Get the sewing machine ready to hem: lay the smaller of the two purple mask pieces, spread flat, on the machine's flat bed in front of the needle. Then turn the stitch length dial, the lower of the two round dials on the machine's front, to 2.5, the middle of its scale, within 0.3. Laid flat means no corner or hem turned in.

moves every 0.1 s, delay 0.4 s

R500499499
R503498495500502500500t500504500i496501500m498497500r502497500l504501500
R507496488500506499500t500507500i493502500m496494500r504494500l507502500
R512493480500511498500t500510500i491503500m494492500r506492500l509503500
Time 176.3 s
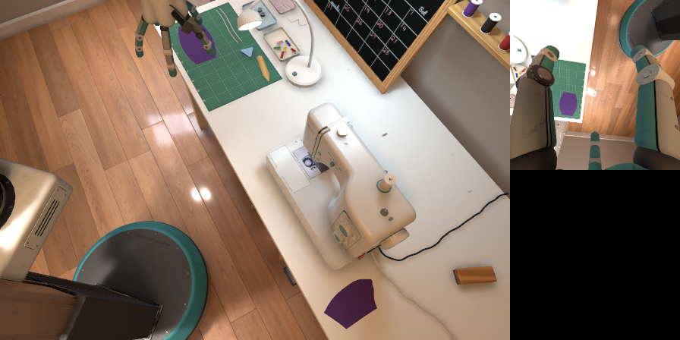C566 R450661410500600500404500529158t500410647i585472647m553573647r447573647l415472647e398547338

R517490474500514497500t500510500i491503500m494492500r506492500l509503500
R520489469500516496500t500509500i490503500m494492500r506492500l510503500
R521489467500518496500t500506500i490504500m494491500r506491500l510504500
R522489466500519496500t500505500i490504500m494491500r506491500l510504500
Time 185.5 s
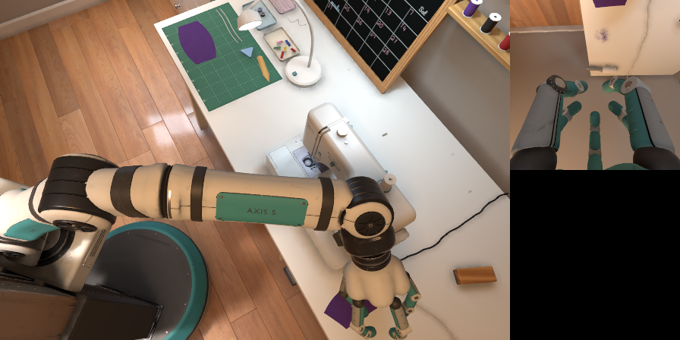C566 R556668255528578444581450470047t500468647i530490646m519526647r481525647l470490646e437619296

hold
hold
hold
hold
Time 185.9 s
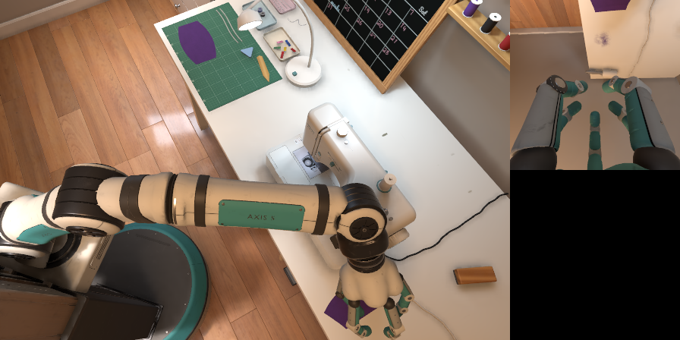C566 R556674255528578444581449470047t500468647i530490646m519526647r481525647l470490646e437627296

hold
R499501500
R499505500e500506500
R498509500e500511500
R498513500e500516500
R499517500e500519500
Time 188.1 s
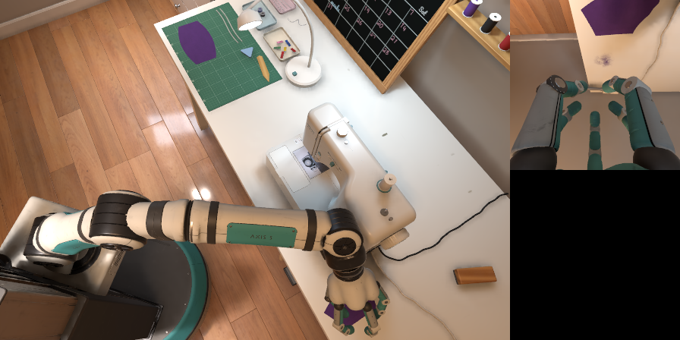C566 R556706255528578444581449470047t500468647i530490646m519526647r481525647l470490646e437657296

R499519500e500521500
R499519500e500521500
R499519500e500521500
R499519500e500521500
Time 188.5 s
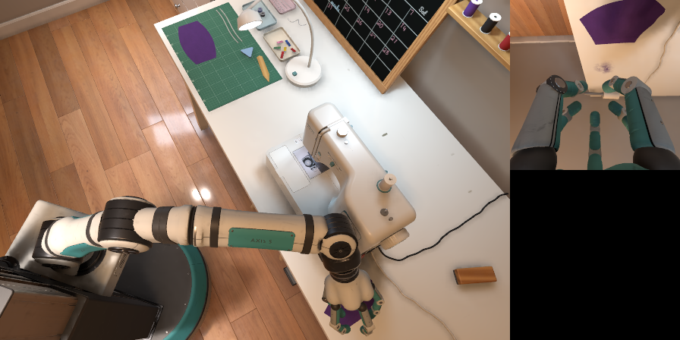C566 R556715255528578444581450470047t500468647i530490646m519526647r481525647l470490646e437666296

R499519500e500521500
R499519500e500521500
R499519500e500521500
R499519500e500521500
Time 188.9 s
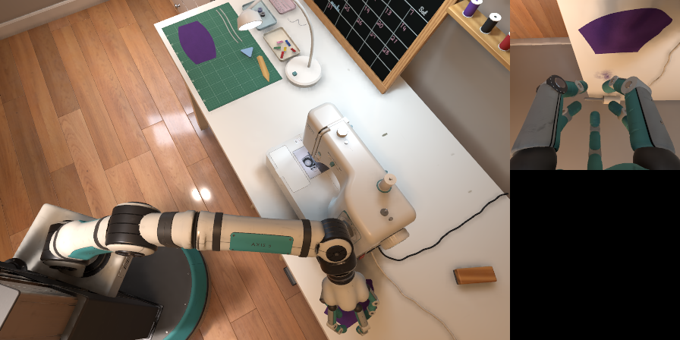C566 R556724255528578444581450470047t500468647i530490646m519526647r481525647l470490646e437675296

R499518500e500521500
R499515500e500521500
R499510500e500518500
R499505500e500511500
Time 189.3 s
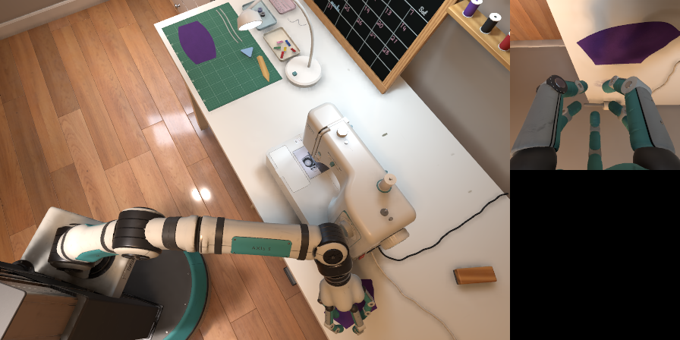C566 R556732255528578444581449470047t500468647i530490646m519526647r481525647l470490646e437683296

hold
hold
hold
R499502501
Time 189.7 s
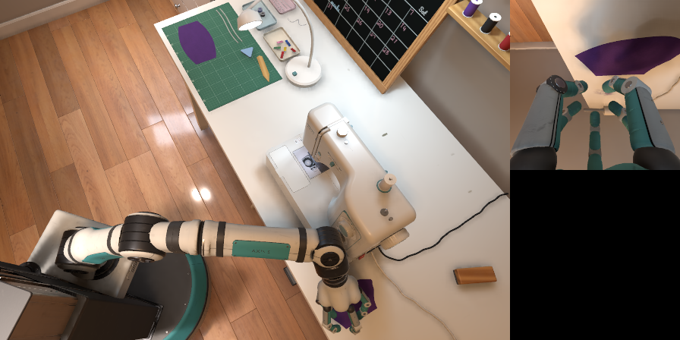C566 R556739255528578444581449470047t500468647i530490646m519526647r481525647l470490646e436692296

R498504502
R498505502
R497504501
R497504501
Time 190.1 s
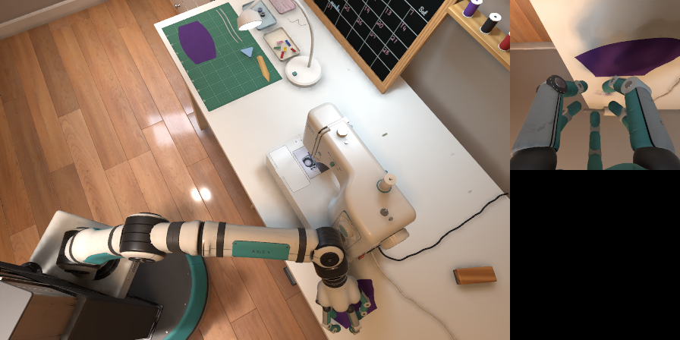C566 R556739255528578444581449470047t500468647i530490646m519526647r481525647l470490646e436693296

R497504502
R498505502
R498505501
R498505501
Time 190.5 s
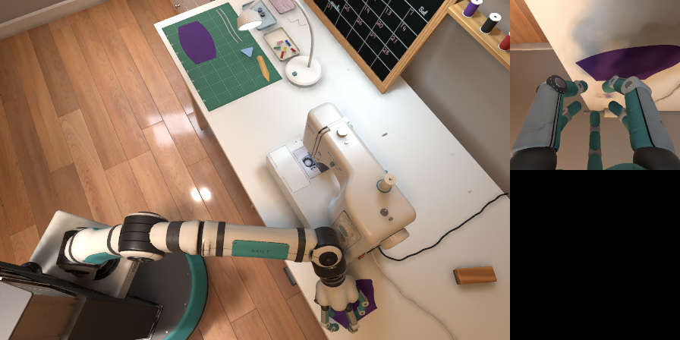C566 R555742256528578444581450470047t500468647i530490646m519526647r481525647l470490646e436692296

R497504502499500499500
R497504502
R498504502
R498504501
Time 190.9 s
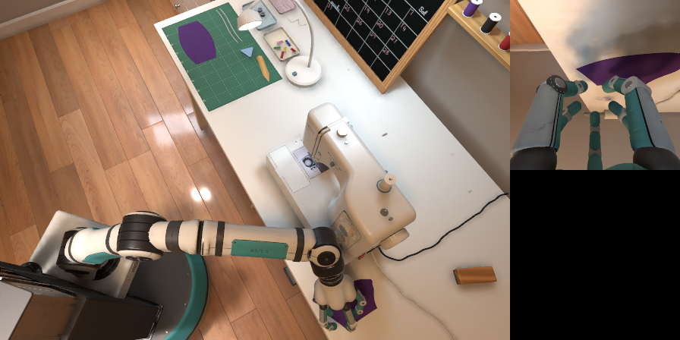C566 R554744256528578444581450470047t500468647i530490646m519526647r481525647l470490646e435691297

R497504501
R498504501
R499504501
R499504500
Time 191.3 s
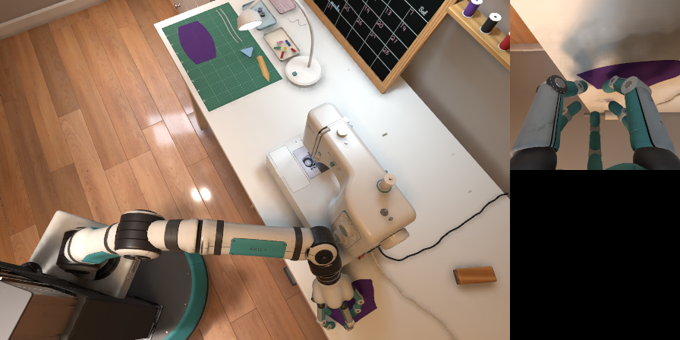C566 R554746257528577443580449470047t500468647i530490646m519526647r481525647l470490646e434690297

R499504500
R499504500
R500505500
R500507500
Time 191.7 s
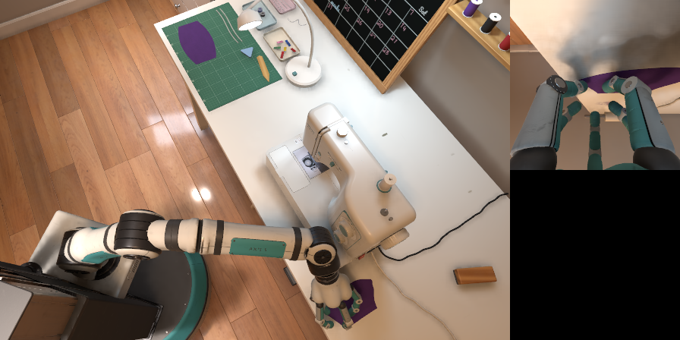C566 R553748257528577443580449470047t500468647i530490646m519526647r481525647l470490646e434690297

R499499500t500496502
Ri503497501
Rt500494502i503497501
Ri501499501
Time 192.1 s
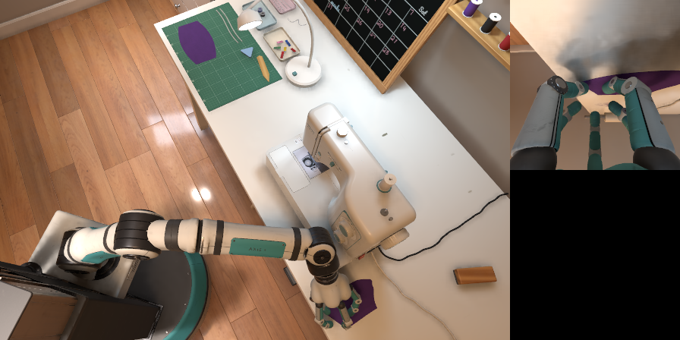C566 R553749258528577443580449470045t500471645i529492646m519526647r481525647l470490646e434690297

hold
Rt500495502
hold
R500502500i501499500
R500503500t500499501i498500500m499498500r501499500l501500500
R499504500t500504500i495502500m497496500r503496500l505501500
R499505501t500505500
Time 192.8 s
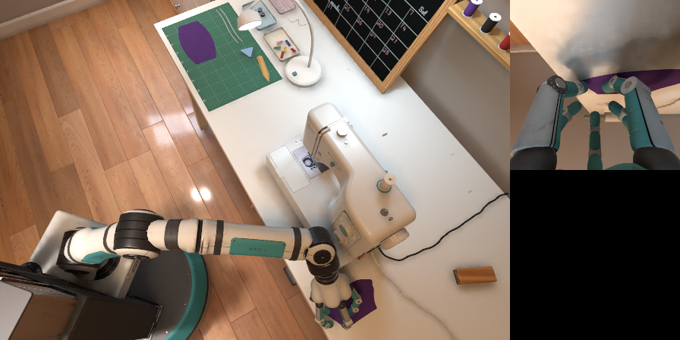C566 R553749258528577443580449470047t500469647i530490647m519526647r481525647l470490646e434690297

R499504501t500504501i495501500m497496500r503496500l505502500
R499503502t500503501i496501500m497496500r503496500l505502500
R498502502t500503501i496500501m497496500r503496500l505502500
R498502502t500503501i496500501m497496500r503496500l505502500
R498502502t500503501i496500501m497495500r503495500l505502500
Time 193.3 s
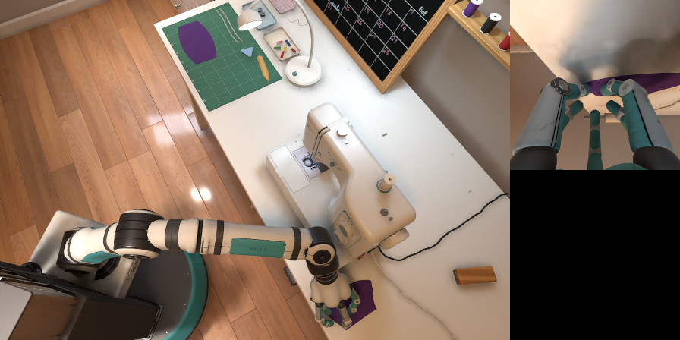C566 R553750258528577443581449470037t500475646i525493646m516522647r484522647l474491647e434690297

R498503502t500503501i496501500m497495500r503495500l505502500
Rt500504501i495501500m497495500r503495500l505501500
R498503502t500503501i496500501m496495500r504495500l505501500
Rt500504501i496500501m496495500r504495500l505502500
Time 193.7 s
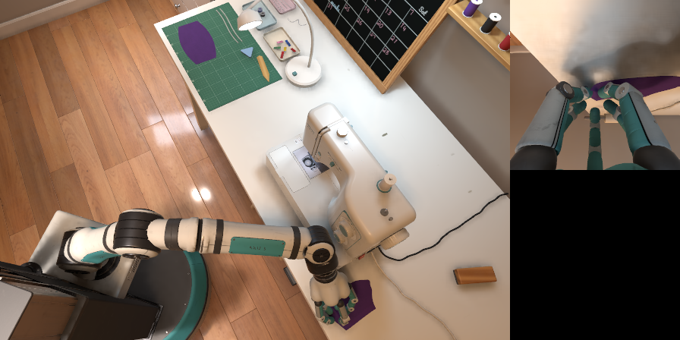C566 R553750259528577443580449470026t500481646i519495646m513518647r487518647l479493647e434690298

R499502502t500504500i496500500m496495499r504495499l506502499
R499503502t500504500i495500500m496495499r504495499l506502499
R498503502t500505500i494500500m496494499r504495500l506502500
R498503502t500505500m496493500r504495500
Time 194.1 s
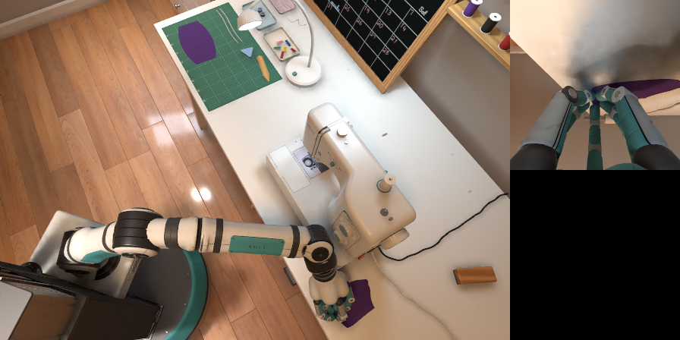C566 R552751260528577443580449470013t500488646i513497646m509512647r491512647l484495647e433689298

R498504502t500501499i491500501m495492500r505493500l508502500
Rt500500499i490500500m494490498r506492499l510503500
Ri490500498l511503498
Rm494488495r507491496
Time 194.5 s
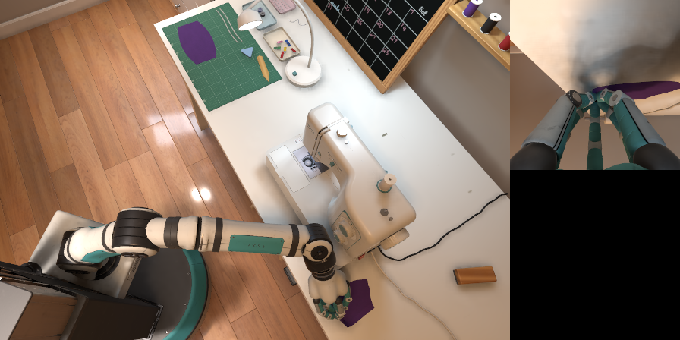C566 R552751260529577443580448470006t500491647i511499648m507511649r493509649l488497648e433689298

R499502499t500503499i493500497m494487494r507491495l512504494
R499493500t500508496i485502493m489481489r511484490l518506490
R499481501t500513492i478505487m484475483r516478484l525508484
R498464503t500513492i479505488m485477485r514480486l523508486
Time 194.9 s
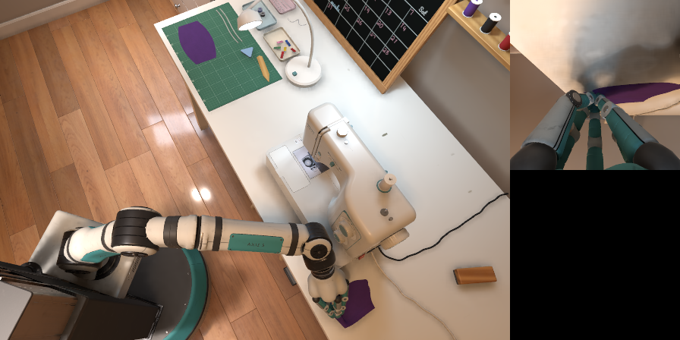C566 R552751261529577443580448470005t500491647i506501650m505512652r494508652l490497652e433689299

R498453505t500511493i481505489m486479487r513482488l521508488
R497447506t500512493i480505488m485477486r514481487l523509486
R496447507t500514492i478506486m484475484r515479485l525509484
R496450506i477506485m483475482r516478484l526510483
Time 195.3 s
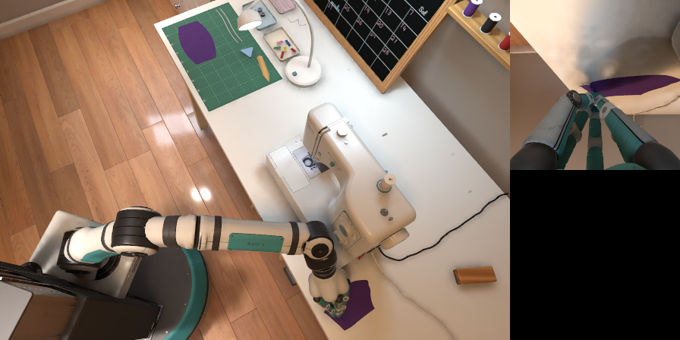C566 R552747261528577443581449470003t500491647i505500650m506510652r495506651l492496651e433689299

R496455505
R497466504i477506486m484475483l526510484
R497476503t500511493i481506489m486478486r514482487l522509487
R498488501t500504497i492503496m492487493r508491494l511505494
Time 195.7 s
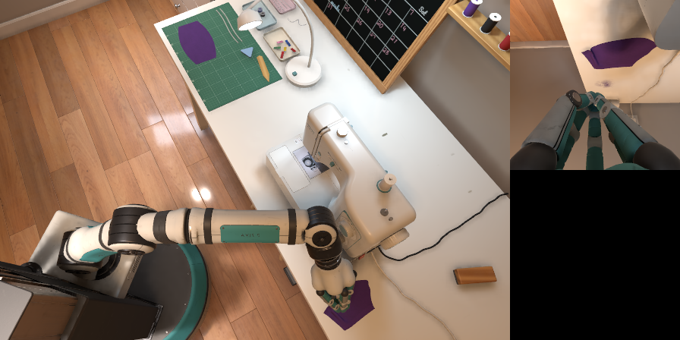C566 R551725264529577443580449470002t500491647i505499650m505509652r495506651l492496651e431687300

R498495500500500499500t500503498i493503497m492488494r508492495l509505495
Rm491488494
Rt500504497
Ri494504496m490488493
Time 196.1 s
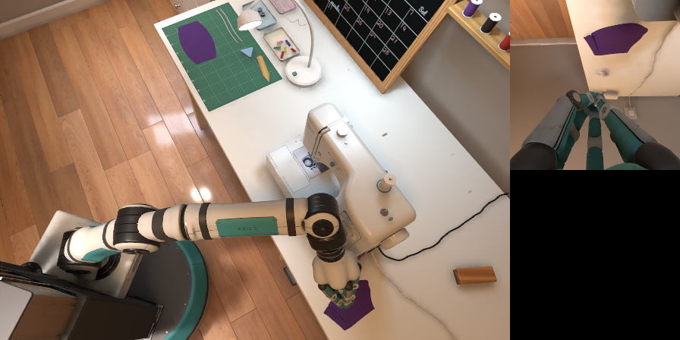C566 R550712265528577443580449470003t500491647i505500650m505510652r495506651l491496651e433689300

Rt500504497l509505494
R501503498500500501500t500501498i497503498m492491495r507494496l506505495
R503511496t500491500i510499501m499501498r499504499l494501498
R504519494t500480500i523495499m507512496r491516497l480497498
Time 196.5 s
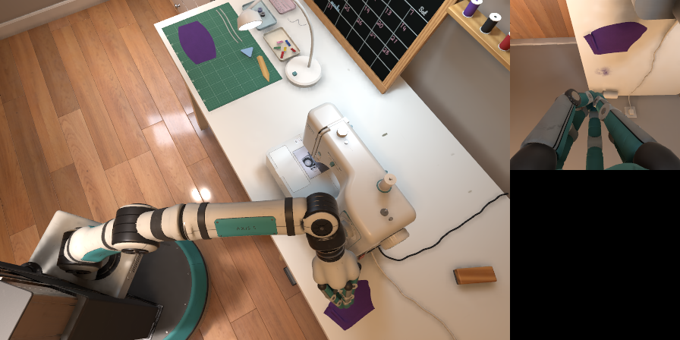C566 R550712265529577443580448470004t500489647i505499650m505510652r495506651l490495652e433689300

R503523493t500480500i526495497m510516497r488520498l474495498
R504523492500500500500t500486500i524494498m509514496r487520499l482495497
R504524493i514496499m507509498r493511498
R504524493i506497499m504504498r497504498
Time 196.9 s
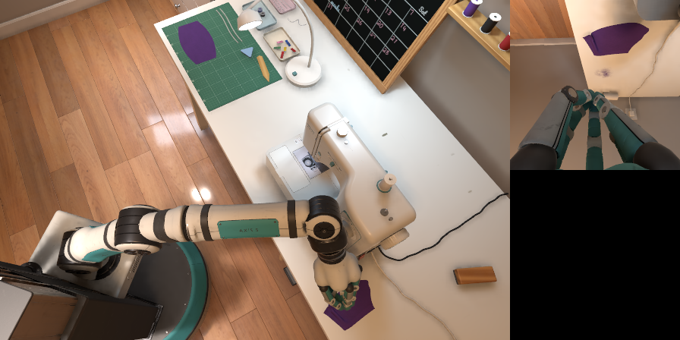C566 R551715264528578443581449470009t500484646i507498650m506511652r493507651l488495650e434690300

R504523493t500501500i501498499m503502499l500500499
R504523492t500501500l501500500
R504523492i499499500m502500500
R503522493
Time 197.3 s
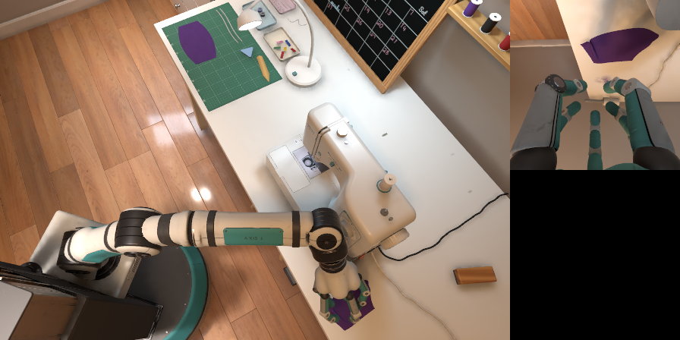C566 R553726261528578443581449470046t500466647i532492647m514525647r482526648l468490647e434690299

R503520494500500501500
R502514496t500501500m501500500
hold
Ri499499500m501501500l501500500
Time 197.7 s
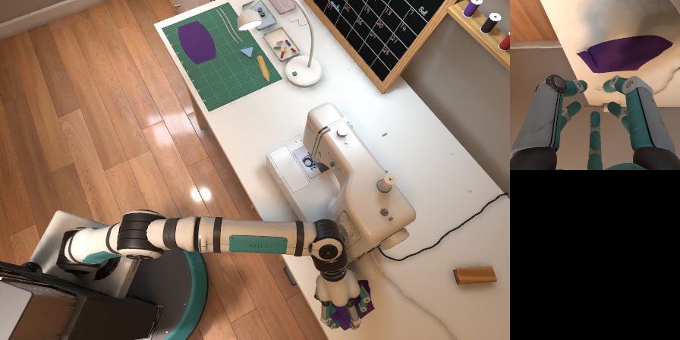C566 R555736258528578443581449470048t500467647i532491647m517526646r482526647l468490647e435691297

hold
Ri499500500m501500500
R497503501501500499500
R494509502
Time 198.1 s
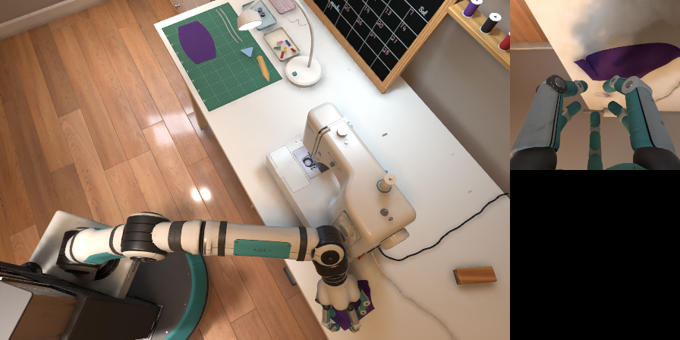C566 R556741256527578443581450470048t500468647i531491647m518525646r482526647l469490647e437693297

R492512502500500499500
R493512503500500499500
R495511502
R497509501
R499506500
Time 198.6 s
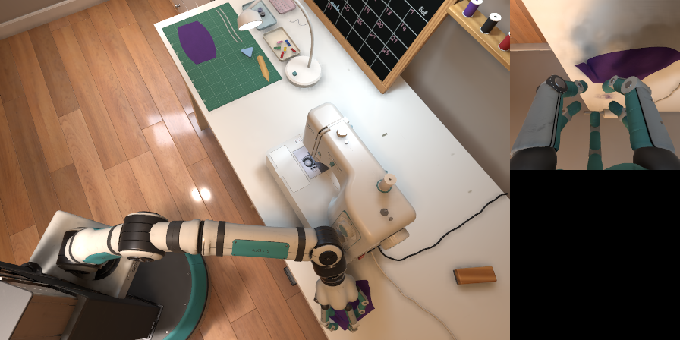C566 R555743257528578444581450470048t500468647i530490647m519526646r482526647l469490647e435692297

R499502500
hold
hold
hold
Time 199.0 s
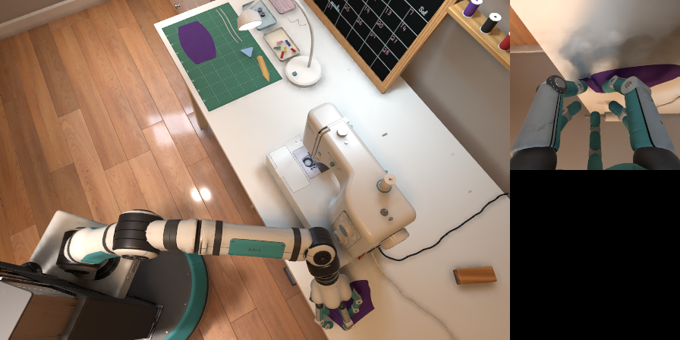C566 R553748257528578444580449470048t500468647i530490647m519526646r482526647l469490647e434690297

R499501500
R499502500t500501500i498500500m499499500r501498500l502500500
R499502501t500504500i495501500m497496500r503495500l505501500
R499502502i495501500
R499502502t500503501i495501500m497496500r503495500l505502500
R499502502t500503501i496501500m497496500r504495500l505502500
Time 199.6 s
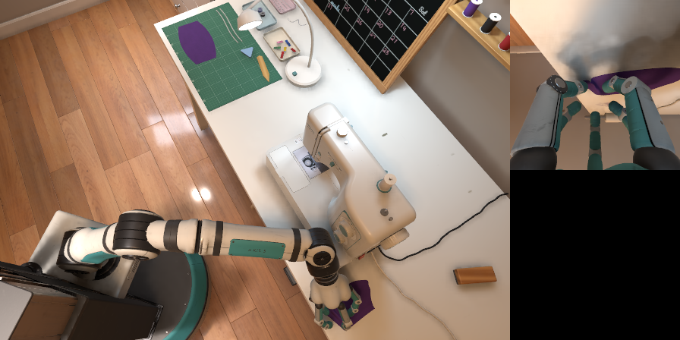C566 R553749257528578444580449470047t500469646i530490647m519526646r482526647l469490647e434690297

R498502502t500503501i496501500m497496500r504495500l505502500
R498502502t500504501i496501500m497496500r504495500l505502500
R498502502t500504501i496501501m497496500r504495500l505502500
R499502502t500504501i496501501m497496500r504495500l505502500
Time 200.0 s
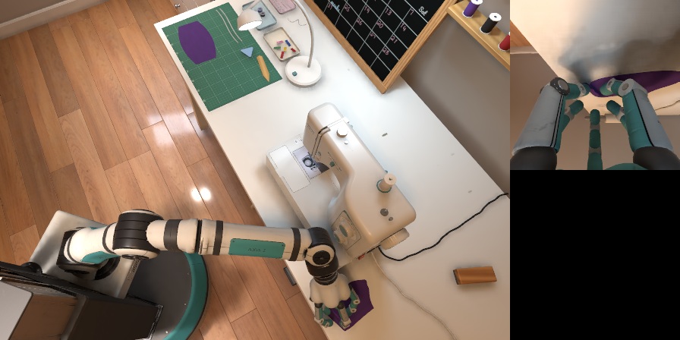C566 R552749258528578444580449470037t500474646i525492646m516522647r484521647l474491647e434690297

R499502502t500504501i496501501m497496500r504495500l505502500
R498502502t500504500i495501500m497496500r504494499l505502500
Rt500505500i495501500m497496500r504494499l506502500
R498501501t500504500i495501500m496496499r504495499l506502499
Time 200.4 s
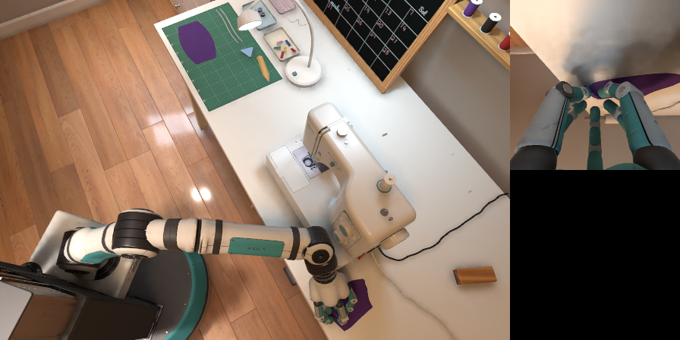C566 R552750259528578444581449470025t500481646i520494646m513518647r489516647l480493647e433689298

R498501501t500504500i495501500m496495499r503495499l506502499
R498501502t500504500i495500500r504494502l506502499
R499502502t500505500i494500499m497495499l506502499
R499502502t500505500i492500501m496494499r505493499l508502501
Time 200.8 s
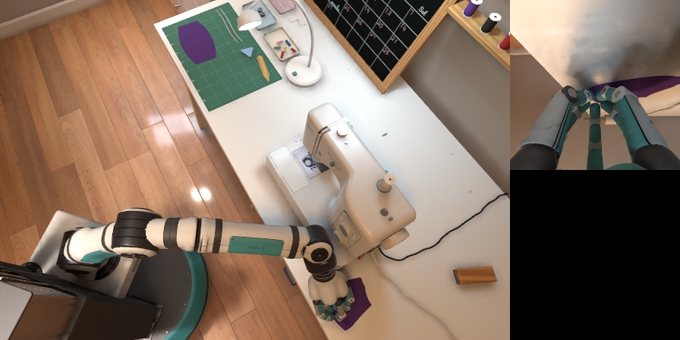C566 R552751260528578444580449470011t500487646i513496646m510513647r493510647l485495647e433689298

Rt500506500i491500501r505492496l509503501
Rt500501499i493499500m495492500l511503498
Ri497498497m494490499
Rm493488497l511504495
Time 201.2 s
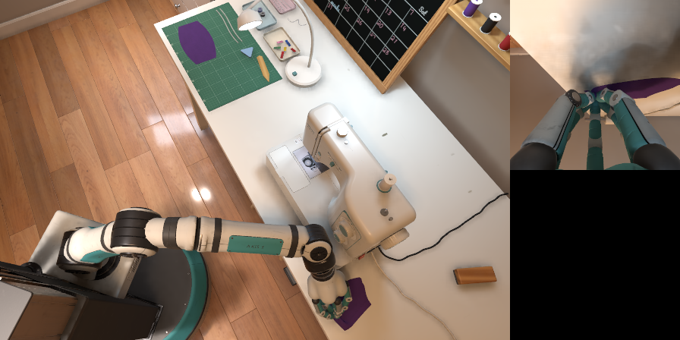C566 R551751260528578444580449470005t500491647i512499648m508511648r495508651l488497648e433689298

Ri497497496m493487495
Rt500506497i489500496m493487493r503495497l512504494
Rt500510495i482502492m488482488r508489493l519507490
Rt500515491i475504486m484476482r512483487l526509484
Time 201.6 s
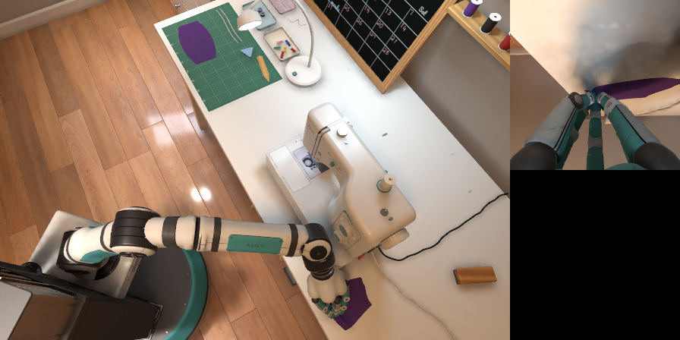C566 R551751261528578444580449470003t500490648i510501650m507513652r498505650l489496652e433688298

Rt500516491i475504485m484475482r513482486l528510483
hold
Rt500515491
hold
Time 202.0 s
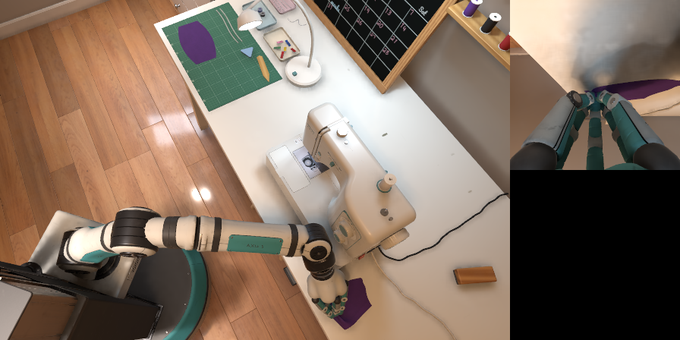C566 R551751261528578444580449470001t500491647i510500649m506511652r498504649l490496652e433689298

R499499500
R500495500
R500491500
R499487500t500512493i479503489m487478486r510485490l523508487
R499482501t500508496i485501493m491484491r507491494l517506491
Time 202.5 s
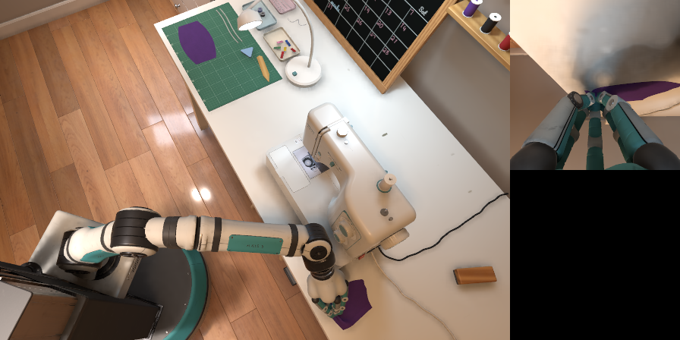C566 R551751261528578444580449470000t500492647i509501649m505511652r498503649l491496652e433689298

R499477502i486501493r506491495l516506492
R498472503i485501493
R498468504
R497461505
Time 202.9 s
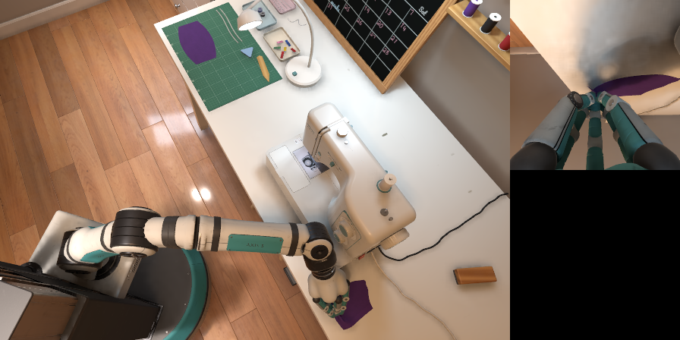C566 R551748261528578444581449470000t500492648i510501650m506511652r498503649l490496652e432688298

R496454506
R495451507
R496454507i484502492m490483491l518507491
R497463505t500511494i482502491m489481490r507490493l520507490
